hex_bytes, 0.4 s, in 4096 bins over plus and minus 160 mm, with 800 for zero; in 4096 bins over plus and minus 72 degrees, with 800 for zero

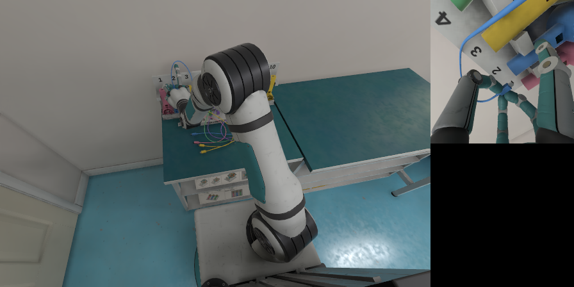R -198 550 702, -41 8 91, -91 -5 -41, 9, tips 0 -12 132, 89 -29 145, 6 11 133, -7 11 132, -89 -29 145. Base. Head -10 56. Camera 756, 0 83 56, 100 0 0

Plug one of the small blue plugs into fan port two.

80F7A49598037FD808FFF800800800800800800800800800800800800800800800800800800800800
